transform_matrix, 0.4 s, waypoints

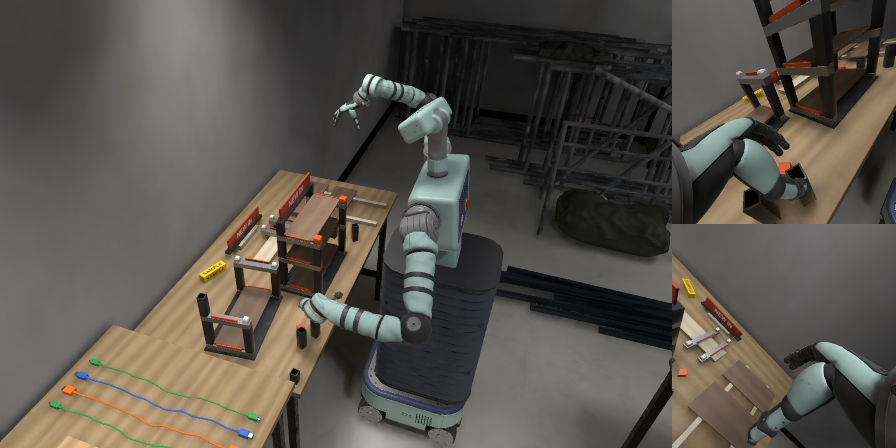R 467 -308 470, 0 0 -100, 100 0 0, 81, tips 13 -10 103, 18 89 104, 3 90 105. L 336 386 111, -14 -40 -90, -94 34 0, 43, tips 13 -11 104, 17 -67 105, 3 -67 105. Base. Camera -112 1479 1336, 26 -77 -59, -94 -34 1
right matrix: -0.001 1.000 -0.005 0.467 1.000 0.001 0.001 -0.308 0.001 -0.005 -1.000 0.470; gripper: 0.081; thumb: 0.013 -0.010 0.103; index: 0.018 0.089 0.104; middle: 0.003 0.090 0.105
left matrix: -0.305 -0.942 -0.141 0.336 -0.852 0.336 -0.401 0.386 0.426 -0.002 -0.905 0.111; gripper: 0.043; thumb: 0.013 -0.011 0.104; index: 0.017 -0.067 0.105; middle: 0.003 -0.067 0.105
base: 0.000 0.000 0.000

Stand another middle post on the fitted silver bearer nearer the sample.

left matrix: -0.304 -0.942 -0.142 0.336 -0.852 0.336 -0.402 0.386 0.426 -0.002 -0.905 0.071; gripper: 0.034; thumb: 0.013 -0.019 0.104; index: 0.017 -0.062 0.105; middle: 0.003 -0.063 0.105
